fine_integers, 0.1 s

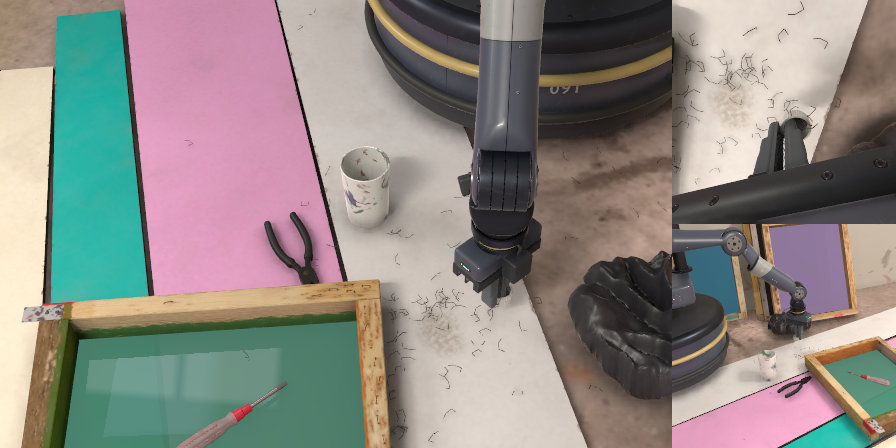R 134 600 72, 0 0 -100, -78 -63 0, 5. Camera 269 1363 1116, 6 -65 -76, -100 0 -7
13375,60031,7246,28318,-13571,-21,549

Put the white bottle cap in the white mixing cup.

14949,58179,11293,28601,-12858,-11,573
